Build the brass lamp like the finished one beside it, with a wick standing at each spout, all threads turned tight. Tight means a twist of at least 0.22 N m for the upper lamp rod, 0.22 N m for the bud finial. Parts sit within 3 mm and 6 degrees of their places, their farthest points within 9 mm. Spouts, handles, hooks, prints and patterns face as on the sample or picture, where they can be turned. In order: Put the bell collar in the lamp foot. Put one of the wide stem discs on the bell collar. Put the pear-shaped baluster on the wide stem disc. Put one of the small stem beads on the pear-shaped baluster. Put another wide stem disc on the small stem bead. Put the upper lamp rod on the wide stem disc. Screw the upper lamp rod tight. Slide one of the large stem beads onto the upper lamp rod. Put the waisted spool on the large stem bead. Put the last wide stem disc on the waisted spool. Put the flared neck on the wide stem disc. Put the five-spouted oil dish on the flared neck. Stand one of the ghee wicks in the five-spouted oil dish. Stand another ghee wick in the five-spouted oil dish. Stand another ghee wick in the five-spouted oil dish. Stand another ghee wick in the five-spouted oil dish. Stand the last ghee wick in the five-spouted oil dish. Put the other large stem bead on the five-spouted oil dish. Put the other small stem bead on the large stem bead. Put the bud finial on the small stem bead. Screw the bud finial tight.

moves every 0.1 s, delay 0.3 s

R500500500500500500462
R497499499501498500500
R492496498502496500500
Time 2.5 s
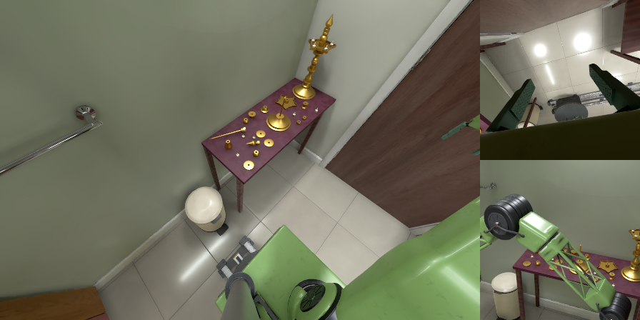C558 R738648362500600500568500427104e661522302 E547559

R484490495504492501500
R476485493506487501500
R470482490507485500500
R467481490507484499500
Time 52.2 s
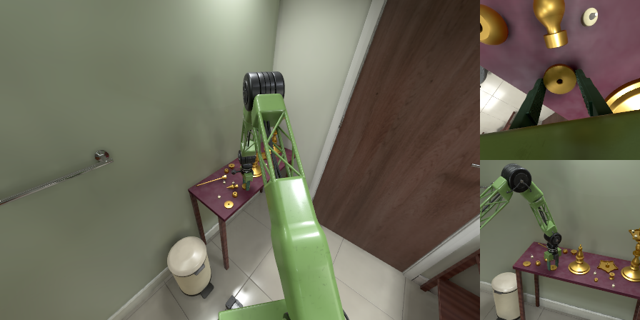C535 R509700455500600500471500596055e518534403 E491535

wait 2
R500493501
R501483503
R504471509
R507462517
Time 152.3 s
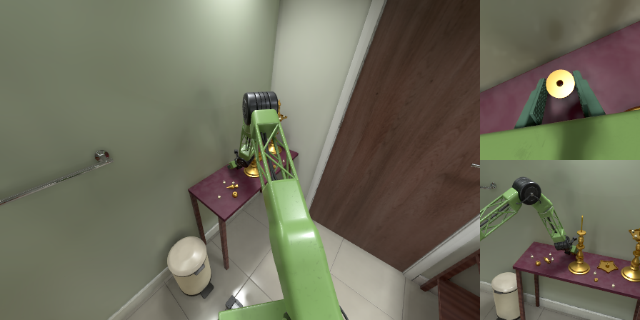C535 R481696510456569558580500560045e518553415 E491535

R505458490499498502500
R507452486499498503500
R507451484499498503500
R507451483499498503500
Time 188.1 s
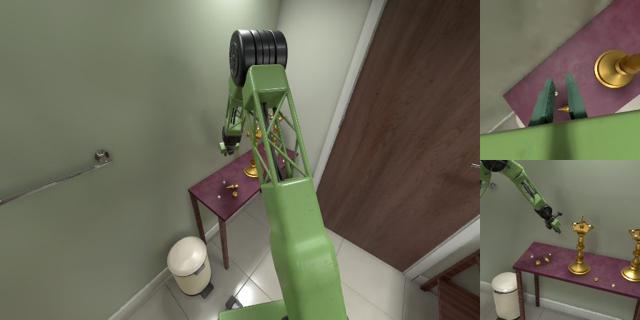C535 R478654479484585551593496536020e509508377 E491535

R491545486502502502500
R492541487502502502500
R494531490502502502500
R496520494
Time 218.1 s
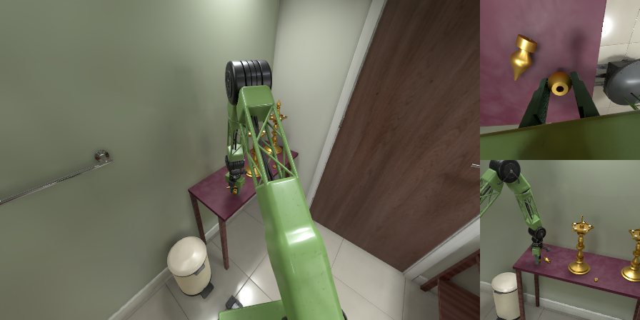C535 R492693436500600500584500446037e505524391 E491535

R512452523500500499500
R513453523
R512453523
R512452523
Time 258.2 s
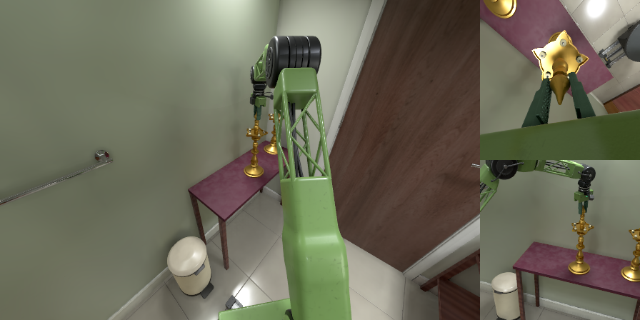C535 R525599497500600500525500403031e533511384 E491535

R500500500500541500500
R500500500500541500500
R500500500500541500500
R500500500500540500500
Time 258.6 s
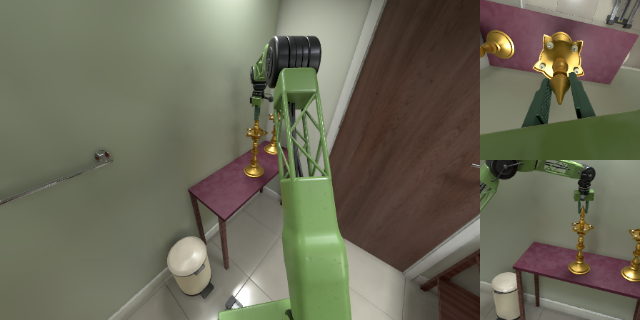C535 R525599497500600500464500407031e533511384 E491535

R500500500500540500500
R500500500500533500500
R500500500500517500500
hold
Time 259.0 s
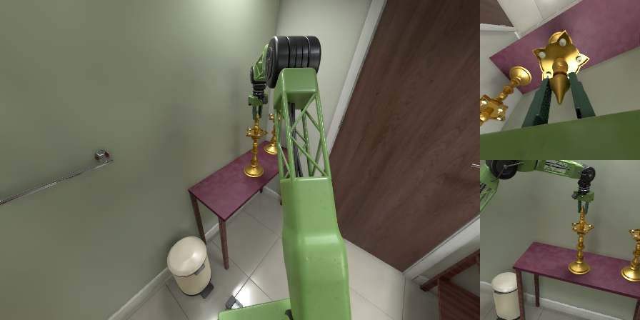C535 R525599497500600500416500446031e533511384 E491535

hold
R500500500500499500509
R500500500500496500500
R500500500500482500500
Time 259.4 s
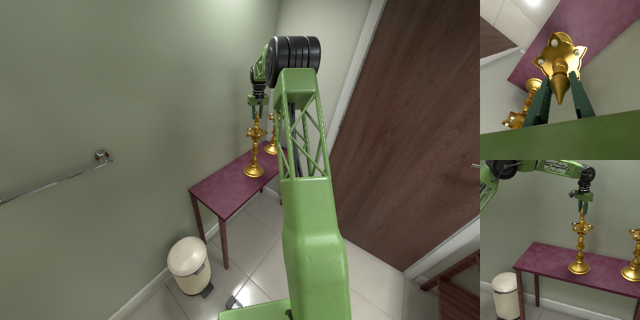C535 R525599497500600500404500473031e533511384 E491535

R500500500500466500500
R500500500500460500500
R500500500500459500500
R500500500500459500500
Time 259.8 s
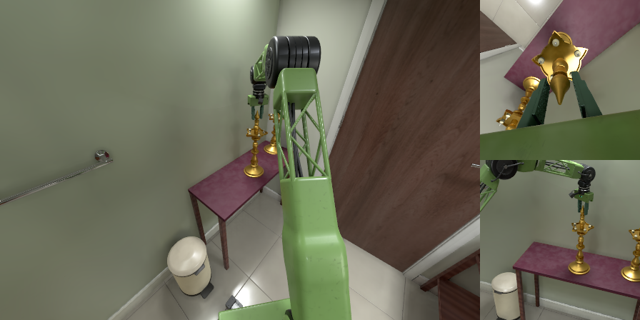C535 R525599497500600500408500462041e533511384 E491535

R500500500500459500500
R500500500500460500500
R500500500499460500500
R500500500499459500500
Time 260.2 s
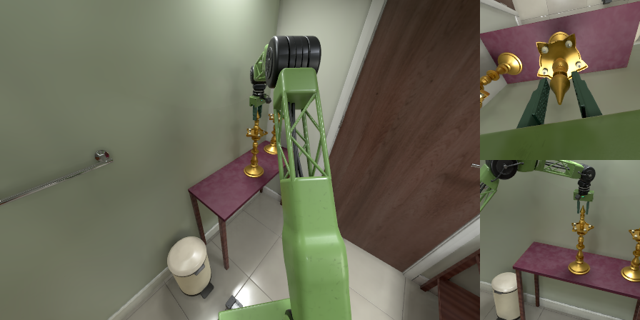C535 R525599497500600500447501415041e533511384 E491535

R500501501500459500500
R500500500501459500500
R500500500500459500500
R500499500500460500500
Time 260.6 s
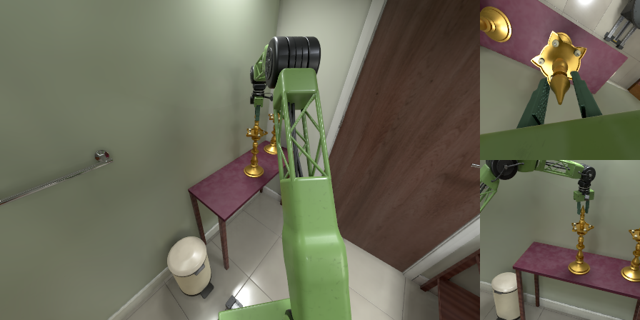C535 R525599497500600500507500400041e533511385 E491535

R500500500500460500500
R500500499500459500500
R500500500500459500500
R500500500500459500500
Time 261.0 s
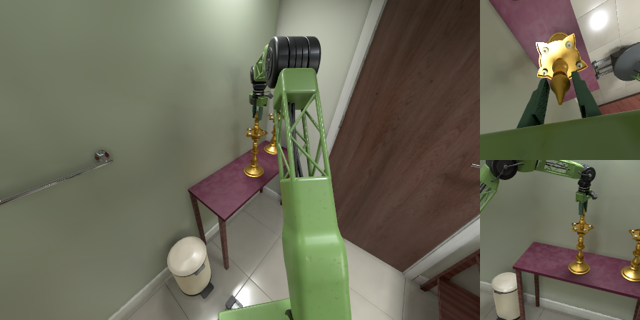C535 R525599497500600500564500423041e533511384 E491535

R500500500500459500500
R500500500500459500500
R500500500500460500500
R500500500500460500500
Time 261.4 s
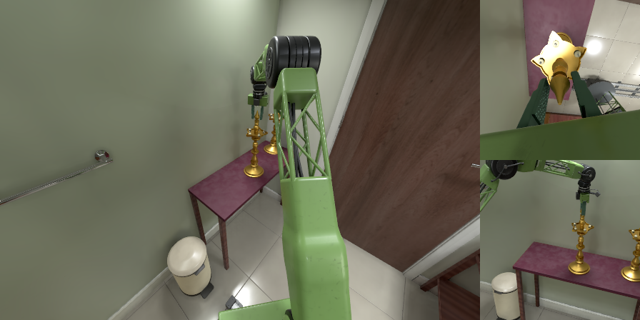C535 R525599497500600500597500475041e533511384 E491535

R500500500500459500500
R500500500500459500500
R500500500500459499500
R500500500500459499500
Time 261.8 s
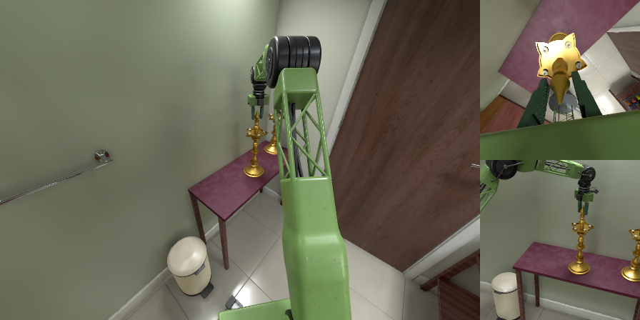C535 R525599497499600500593500536041e534511385 E491535

R500500500500460500500
R500500500500460500500
R500500500500459500500
R500500500500459500500
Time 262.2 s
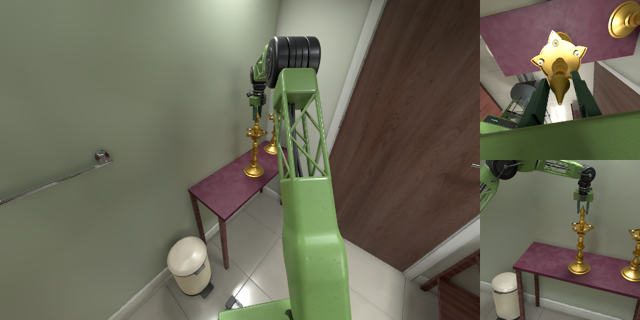C535 R525599497500600500554500584041e533511385 E491535

R500500500500459500500
R500500500500459500500
R500500500500460500500
R500500500500460500500
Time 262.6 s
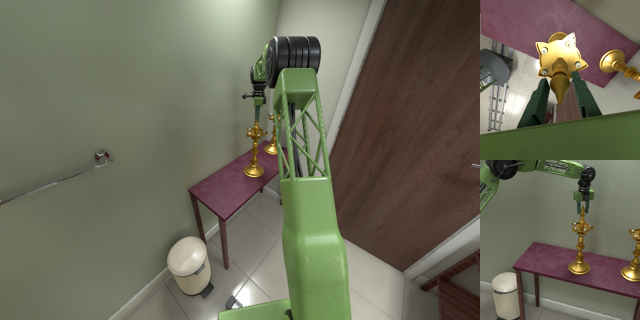C535 R525599497500600500495500600041e533511385 E491535

R500500500500459500500
R500500500500459500500
R500500500500459500500
R500500500500459500500
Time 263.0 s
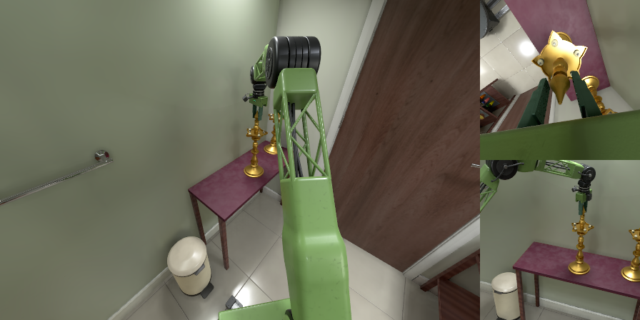C535 R525599497500600500438500578041e533511385 E491535

R500500500500466500500
R500500500500482500500
hold
hold
